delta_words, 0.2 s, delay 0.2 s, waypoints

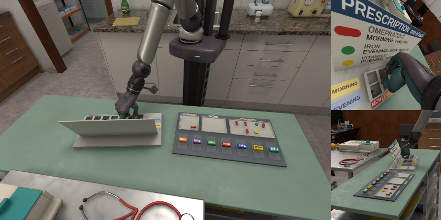R -183 559 518, -1 100 0, -70 -1 -71, 0, tips 18 35 105, 19 55 108, 6 44 67, -10 41 60, -21 41 54. Base. Camera 1414, -3 69 72, 100 4 0

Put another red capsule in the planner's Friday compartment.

R left 106 down 1 away 2 ccw 3 open 1t500502499i500498499m500500500r500499501l501499501 B500499500
